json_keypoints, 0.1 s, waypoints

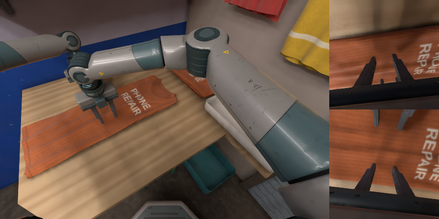R 506 246 846, 7 5 -100, 56 -83 0, 48. L 605 319 847, -31 -21 -93, 56 -83 0, 48. Base. Head 0 50. Camera 133 3 1348, 64 0 -77, 0 -100 0
{"right": {"points": [497.9, 239.6, 965.9, 487.1, 273.9, 846.4, 525.2, 217.3, 846.2]}, "left": {"points": [642.7, 344.2, 958.2, 624.3, 291.1, 846.9, 586.3, 347.4, 847.0]}, "base": [0.0, 0.0, 0.000], "head": [0.000, 0.873]}

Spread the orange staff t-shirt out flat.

{"right": {"points": [498.7, 243.9, 947.9, 488.1, 278.4, 828.5, 526.2, 221.8, 828.3]}, "left": {"points": [639.0, 338.3, 942.3, 620.6, 285.2, 831.0, 582.7, 341.6, 831.1]}, "base": [-0.1, 0.0, 0.000], "head": [-0.007, 0.873]}
